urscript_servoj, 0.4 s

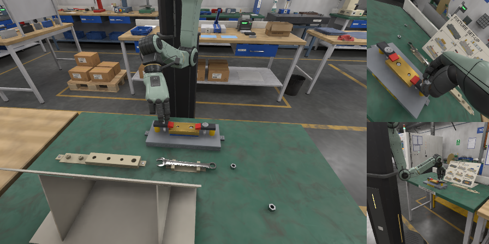R joints 49 3 116 21 -87 -31, 450 -290 961, 0 0 -100, 98 -22 -1, 18, tips 20 36 149, 31 74 150, 8 71 150, -13 50 72. Torso joints 754. Base. Camera 990 -427 1367, -72 30 -62, 38 92 0
servoj([0.8521, 0.0446, 2.0173, 0.3619, -1.5235, -0.5440])
rq_move(216)
set_thumb([0.020, 0.036, 0.149])
set_index([0.031, 0.074, 0.150])
set_middle([0.008, 0.071, 0.150])
set_ring([-0.013, 0.050, 0.072])
set_torso([0.754])
set_base([0.000, 0.000, 0.0000])

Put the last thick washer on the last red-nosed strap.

servoj([0.8585, 0.0340, 2.0004, 0.3721, -1.4929, -0.5581])
rq_move(249)
set_thumb([0.020, 0.040, 0.148])
set_index([0.030, 0.072, 0.149])
set_middle([0.008, 0.069, 0.149])
set_base([0.000, 0.000, -0.0003])
